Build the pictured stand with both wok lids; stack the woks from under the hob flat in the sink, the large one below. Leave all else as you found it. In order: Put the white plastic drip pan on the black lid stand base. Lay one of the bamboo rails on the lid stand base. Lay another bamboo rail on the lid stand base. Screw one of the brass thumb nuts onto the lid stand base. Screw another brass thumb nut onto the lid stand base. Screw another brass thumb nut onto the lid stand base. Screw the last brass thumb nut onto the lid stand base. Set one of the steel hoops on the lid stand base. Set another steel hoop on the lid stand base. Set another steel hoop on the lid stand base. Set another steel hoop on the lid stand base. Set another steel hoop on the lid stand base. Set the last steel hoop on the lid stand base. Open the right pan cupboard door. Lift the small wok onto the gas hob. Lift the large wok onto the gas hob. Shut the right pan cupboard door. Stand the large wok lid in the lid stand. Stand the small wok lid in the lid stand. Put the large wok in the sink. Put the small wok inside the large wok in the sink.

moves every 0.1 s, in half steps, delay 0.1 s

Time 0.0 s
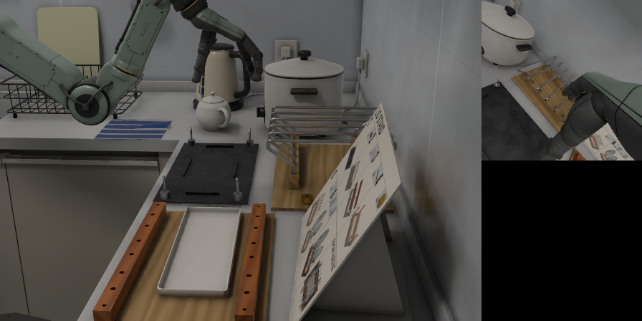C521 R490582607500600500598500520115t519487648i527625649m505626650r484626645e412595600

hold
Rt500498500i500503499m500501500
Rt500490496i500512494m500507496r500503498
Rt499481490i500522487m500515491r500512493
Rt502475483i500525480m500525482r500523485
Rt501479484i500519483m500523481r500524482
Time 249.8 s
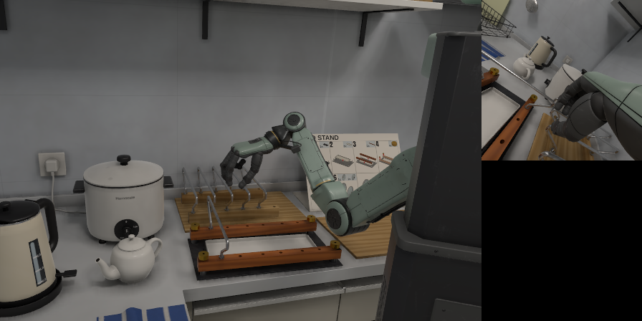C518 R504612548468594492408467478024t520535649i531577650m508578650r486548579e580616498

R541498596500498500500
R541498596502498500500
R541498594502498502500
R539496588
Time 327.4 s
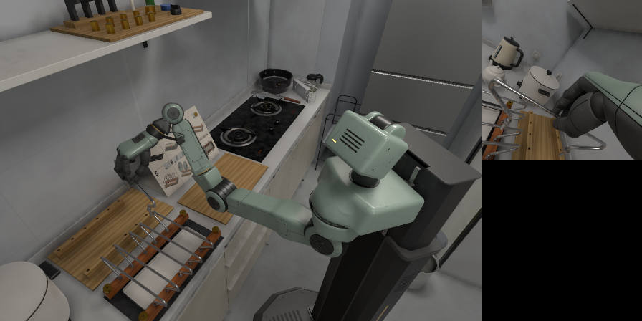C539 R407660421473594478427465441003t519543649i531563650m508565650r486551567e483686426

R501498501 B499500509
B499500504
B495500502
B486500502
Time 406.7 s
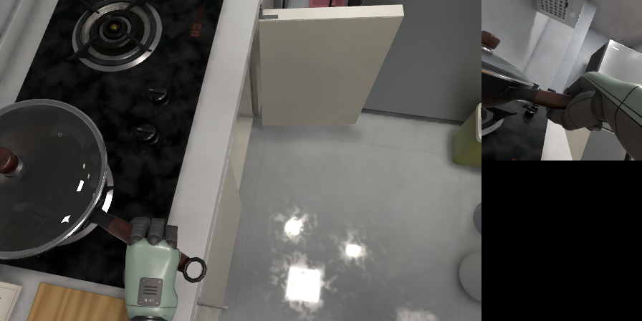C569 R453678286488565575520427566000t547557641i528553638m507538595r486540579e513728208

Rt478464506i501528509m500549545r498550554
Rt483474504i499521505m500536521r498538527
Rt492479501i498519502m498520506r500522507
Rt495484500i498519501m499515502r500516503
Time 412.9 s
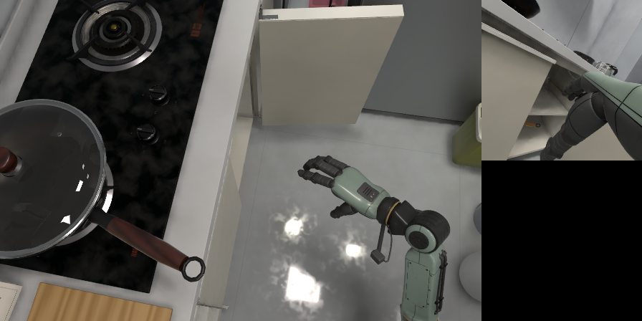C569 R538748321451584524445449565115t519487647i527625649m505626650r484626646e594771225

R500528500e500530500
R500538500e500538500
R500548500e500544496
R500554500e501546493
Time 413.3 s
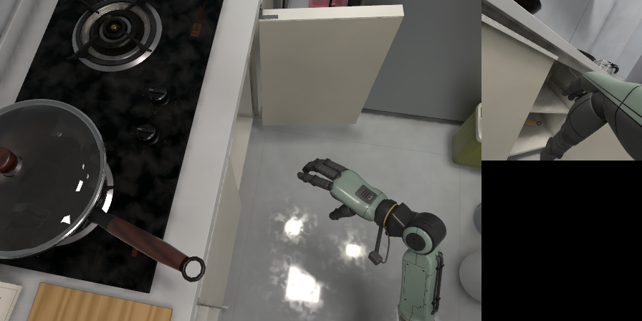C569 R538754321451584524445449565115t519487647i527625649m505626650r484626646e594777225

R500548500e500544496
R500540500e500540500
R500538500e500540500
R498540501e500540500
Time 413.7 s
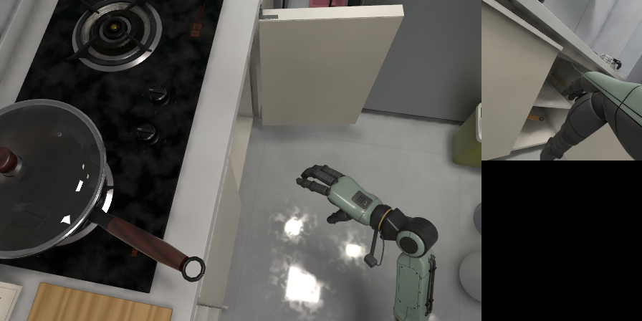C569 R538765321451584524445449565115t519487647i527625649m505626650r484626646e594787224

R498538501e499540503
R500538500e501540502
R502538499e500540500
R500540500e500540500
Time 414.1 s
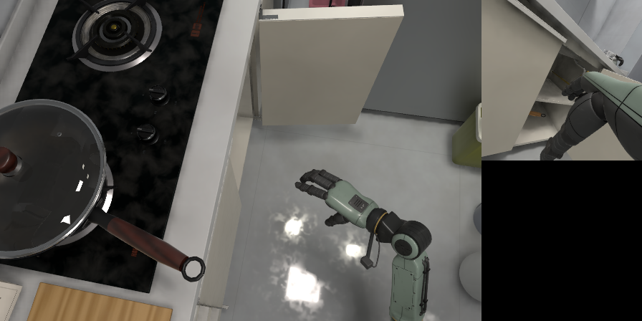C569 R538774321451584524445449565115t519487647i527625649m505626650r484626646e594796224

R500542500e500540500
R500538500e501540502
R500538500e501540502
R500538500e500540500
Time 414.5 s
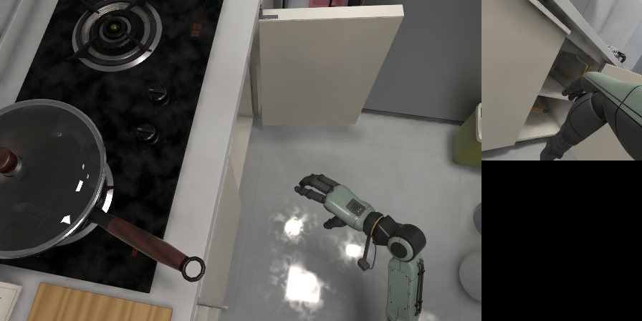C569 R538782321451584524445449565115t519487647i527625649m505626650r484626646e594805224

R500538500e500540500
R500530500e499538507
R500518500e499528507
R500506500
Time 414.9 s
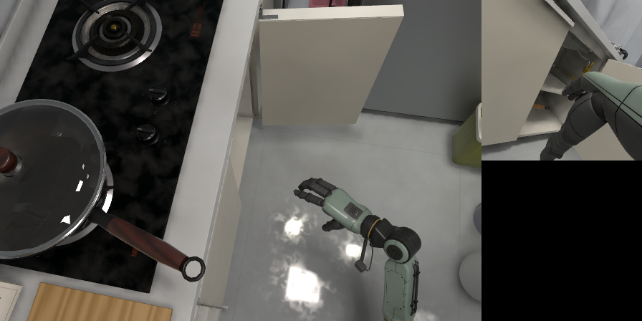C569 R538790321451584524445449565115t519487647i527625649m505626650r484626646e594814225

hold
R500502500
hold
hold
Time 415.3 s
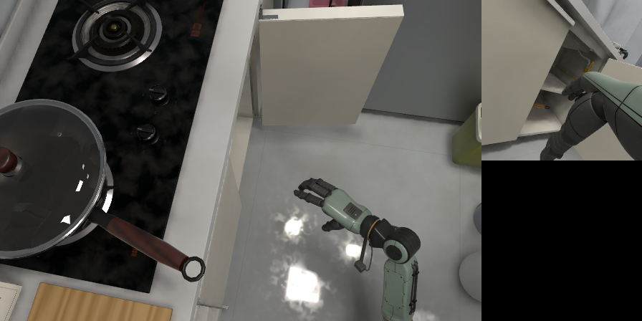C569 R538791321451584524445449565115t519487647i527625649m505626650r484626646e594815225

hold
B505500500
B514500500
B523500500
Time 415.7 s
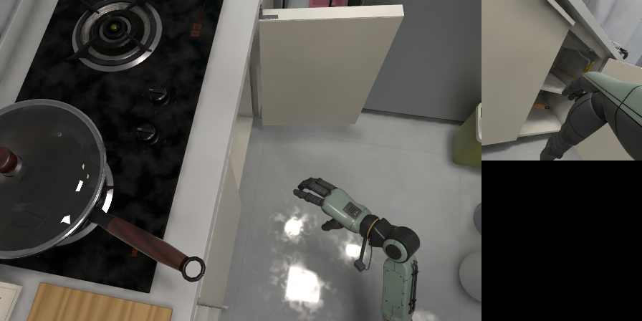C569 R537791322451584524445448565115t519487647i527625649m505626650r484626646e594815226

B531500501
B538500501
B545500501
B550500501
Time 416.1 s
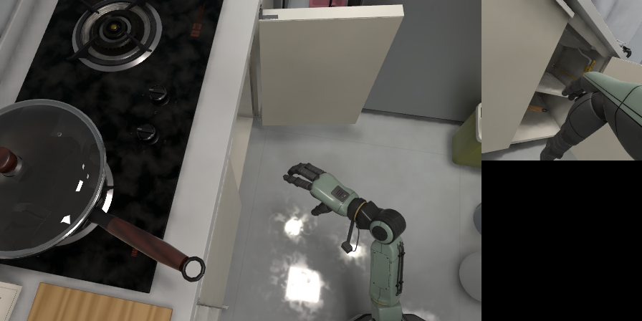C569 R529791334451584524444449565115t519487647i527625649m505626650r484626646e587815237

B554500502
B558500502
B561500502
B561500502
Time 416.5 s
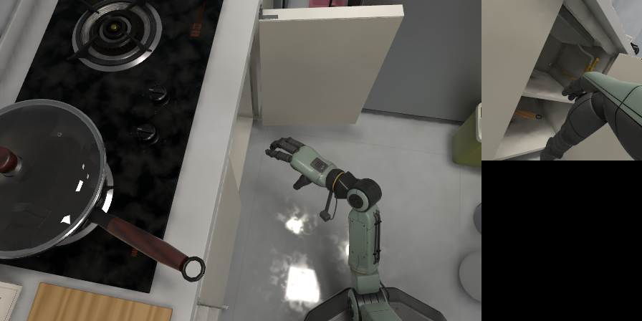C569 R516791355451584524444449565115t519487647i527625649m505626650r484626646e575815257

B559500502
B557500502
B555500502
B550500501
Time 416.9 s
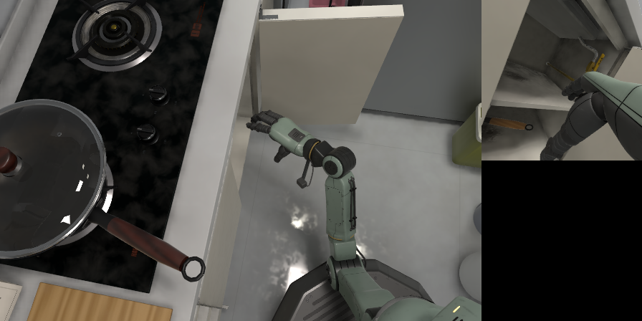C569 R502791377450584523444449565115t519487647i527625649m505626650r484626646e561815280

B544500501
B537500501
B529500501
B521500501
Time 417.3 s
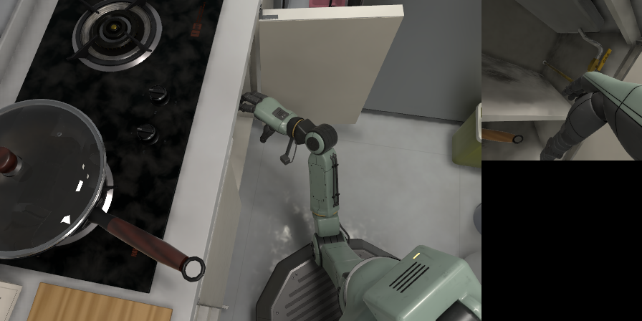C569 R492791393450584523443449565115t519487647i527625649m505626650r484626646e551815297

B513500500
hold
hold
hold
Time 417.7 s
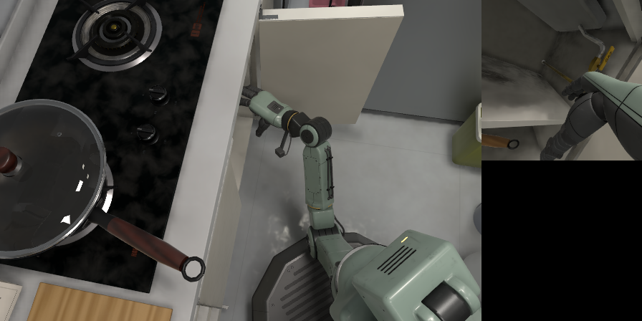C569 R490791397450584523443449565115t519487647i527625649m505626650r484626646e548815302

hold
hold
Rt508497499i500497501m500497500r500497500
Rt517503500m500485501r499488502
Rt517509502m500485501r499487502
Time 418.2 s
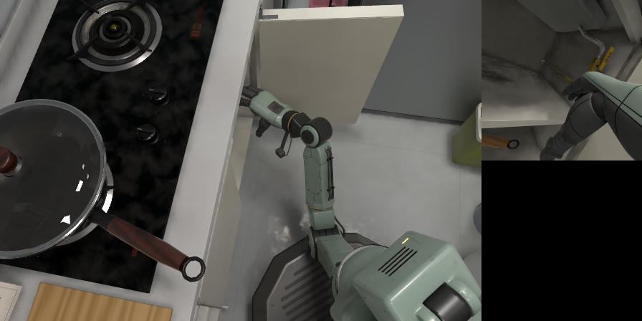C569 R490791397450584523444449565115t521486647i527625649m505625650r484625646e548815302

Rt512512503m500485500r500489501
Rt506510502m500489499r500493500
Rt507512501m500493499r500495499
Rt510513499r500495499
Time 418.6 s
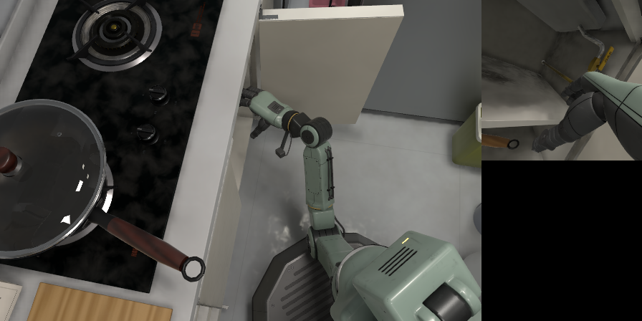C569 R490791397450584523444449565099t539497650i527622650m505607650r484611647e548815302

Rt511514498r500495499
Rt510512497r500496499
Rt509512497
Rt508510497
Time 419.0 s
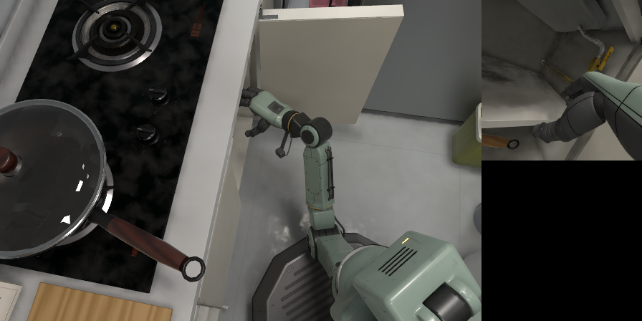C569 R490791397450584523444449565081t551513648i527622650m505604650r484605646e548815302

Rt508506497
Rt508503497
hold
hold
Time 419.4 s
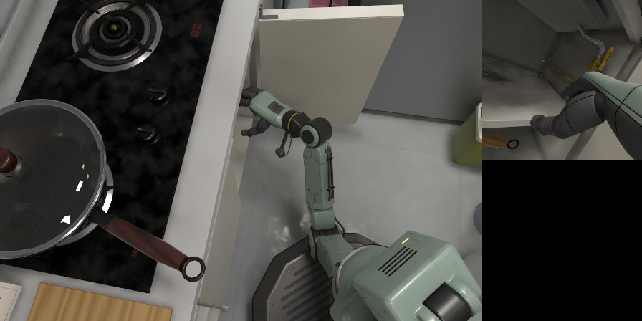C569 R490791397450584523444449565071t561523644i527622650m505604650r484604646e548815302

R499500498
hold
hold
hold
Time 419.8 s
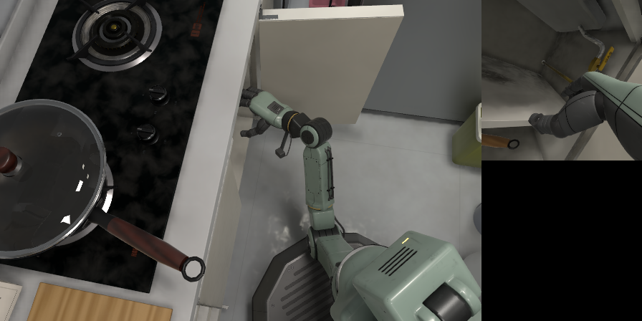C569 R490791397450584523444449565071t564523643i527622650m505604650r484604646e548815302

R507526492496496502500
R515554481492490502500
R520574472490486503500
R520582468490484503500
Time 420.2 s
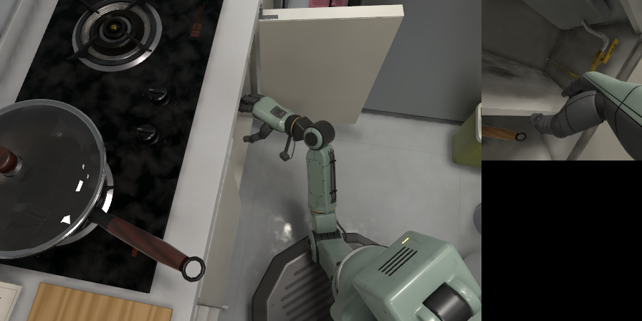C569 R492799394449584518441450564071t564523643i527622650m505604650r483604646e549816299

R514586471490480503500
R505584473490478503500
R489584474491474504500
R475584477495472507500
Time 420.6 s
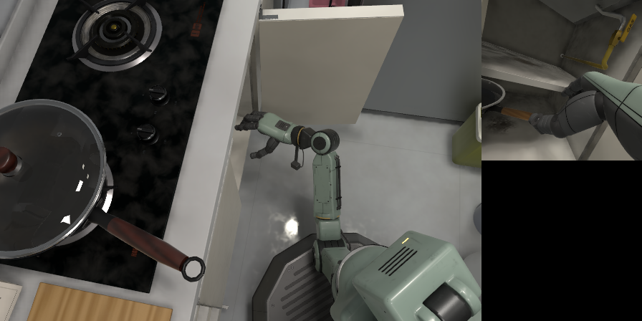C569 R494818386445583503433453557071t564523643i527622650m505603650r483604646e552819292

R458578478499474507500
R447570479503478505500
R440558483506482504500
R434548488508486503500
